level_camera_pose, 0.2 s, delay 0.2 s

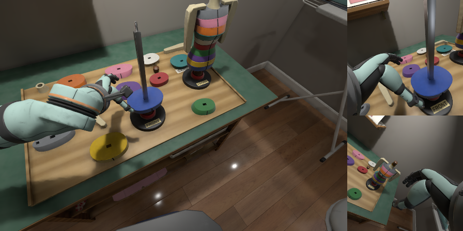R 286 43 310, -5 99 16, -32 -17 93, 51, tips 13 8 104, 18 71 105, 3 71 105. L -123 352 307, 40 84 36, 51 11 -85, 81, tips 13 20 98, 18 -99 98, 3 -99 100. Base. Head -14 43. Camera 507, 5 82 56, 100 -6 0
R571511328495599516468483593051t500500500i500500500m500500500 L469588327540584536551511415081t500500500i500500500m500500500 B500500500 E500500

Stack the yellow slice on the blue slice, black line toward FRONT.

R572511328495599516468483593051m500501500 L470588327540584536551511415080 B504448614
